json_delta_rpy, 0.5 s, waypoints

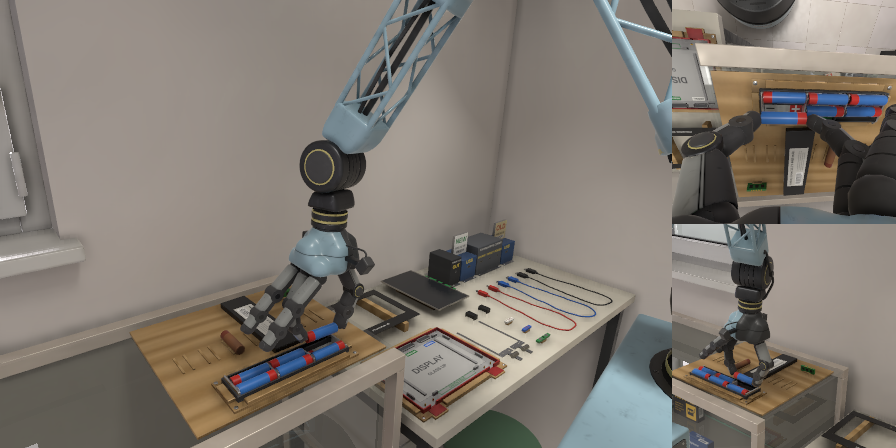R 593 61 60, 1 8 -100, 14 99 8, 61, tips 0 -43 176, 30 126 155, 0 41 178, -30 126 155. Camera 106 544 465, 65 -69 -31, -73 -69 1

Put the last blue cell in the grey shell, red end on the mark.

{"arm": {"position": {"x": -0.4, "y": 0.6, "z": -3.1}, "rotation": {"roll": 0.4, "pitch": 0.2, "yaw": 0.1}, "grip": 0.30, "thumb": {"thumb_x": 0.0, "thumb_y": 5.9, "thumb_z": -0.8}, "index": {"index_x": 0.0, "index_y": -0.5, "index_z": 0.5}, "middle": {"middle_x": 0.0, "middle_y": -7.3, "middle_z": -1.0}, "ring": {"ring_x": 0.0, "ring_y": -0.5, "ring_z": 0.5}}}
